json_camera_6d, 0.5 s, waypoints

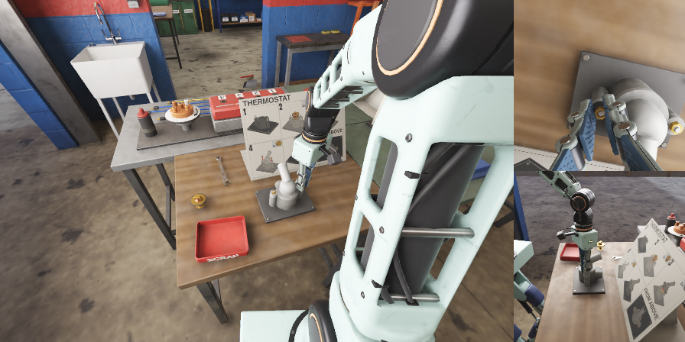R 150 40 670, 0 71 71, -71 50 -49, 12. Base. Camera 1459, 0 -71 -71
{"arm": {"position": [0.150, 0.040, 0.670], "rotation": [0.701, 0.505, -0.504, -0.713, 0.496, -0.495], "gripper": 0.012}, "base": [0.000, 0.000, 0.000]}

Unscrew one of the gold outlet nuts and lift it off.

{"arm": {"position": [0.151, 0.037, 0.672], "rotation": [0.991, 0.095, -0.097, -0.136, 0.701, -0.700], "gripper": 0.000}, "base": [0.000, 0.000, 0.000]}
